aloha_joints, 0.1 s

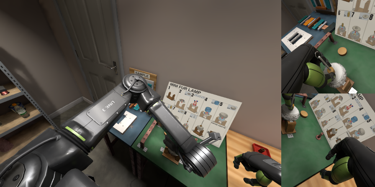R joints 54 82 -61 135 -113 55 -155, 373 -247 174, -1 0 -100, 85 53 -1, 15, tips 15 26 124, 15 68 125, 7 44 74, -10 40 66, -22 39 59. L joints 94 1 -111 113 -116 104 -6, 389 -11 136, 23 -16 -96, -57 -82 -1, 4, tips 16 -34 124, 15 -61 125, 7 -45 62, -10 -42 56, -22 -41 51. Torso joints 451. Base. Camera 99 37 634, 71 37 -61, 46 -89 0
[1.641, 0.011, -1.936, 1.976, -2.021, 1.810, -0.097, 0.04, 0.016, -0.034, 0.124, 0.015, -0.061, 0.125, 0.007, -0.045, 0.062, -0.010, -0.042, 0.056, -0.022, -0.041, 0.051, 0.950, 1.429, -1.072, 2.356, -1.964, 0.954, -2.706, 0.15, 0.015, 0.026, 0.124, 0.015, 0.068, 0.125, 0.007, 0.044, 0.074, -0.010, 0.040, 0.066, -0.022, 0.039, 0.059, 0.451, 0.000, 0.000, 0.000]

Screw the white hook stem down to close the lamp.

[1.698, 0.099, -1.996, 2.102, -2.174, 1.645, -0.306, 0.00, 0.016, -0.048, 0.120, 0.017, -0.047, 0.120, 0.007, -0.045, 0.062, -0.010, -0.042, 0.056, -0.021, -0.041, 0.051, 0.950, 1.429, -1.072, 2.355, -1.964, 0.954, -2.707, 0.15, 0.015, 0.026, 0.124, 0.015, 0.068, 0.125, 0.007, 0.043, 0.074, -0.010, 0.041, 0.065, -0.022, 0.039, 0.059, 0.451, 0.000, 0.000, 0.000]
